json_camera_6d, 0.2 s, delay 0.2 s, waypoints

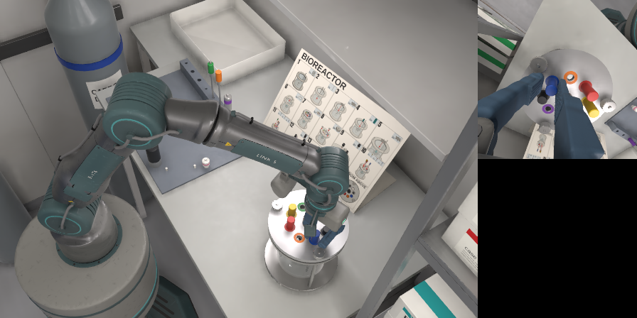R 172 173 1130, -1 60 80, -77 -52 38, 25. Base. Camera 1223, 0 -60 -80
{"arm": {"position": [0.172, 0.173, 1.130], "rotation": [-0.640, 0.611, -0.466, -0.768, -0.519, 0.376], "gripper": 0.025}, "base": [0.000, 0.000, 0.000]}

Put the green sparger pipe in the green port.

{"arm": {"position": [0.172, 0.164, 1.118], "rotation": [-0.640, 0.612, -0.465, -0.768, -0.521, 0.373], "gripper": 0.024}, "base": [0.000, 0.000, 0.000]}
